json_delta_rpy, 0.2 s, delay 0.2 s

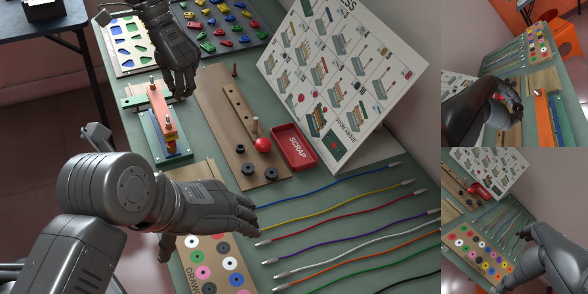R 439 -256 246, 0 0 -100, 97 25 0, 96, tips 15 -12 123, 21 106 124, 4 106 125, -13 107 122, -28 104 102. L 483 152 159, 0 0 -100, -44 90 0, 12, tips 16 -33 124, 23 -60 125, 6 -61 125, -10 -42 56, -22 -42 51. Camera 377 -574 784, 18 64 -74, 96 -28 -1

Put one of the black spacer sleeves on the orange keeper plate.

{"right": {"position": {"x": -0.1, "y": -0.4, "z": -0.1}}, "left": {"position": {"x": -7.6, "y": -10.5, "z": -7.8}, "rotation": {"roll": 0.1, "pitch": 0.2, "yaw": -0.7}, "grip": 0.00}}
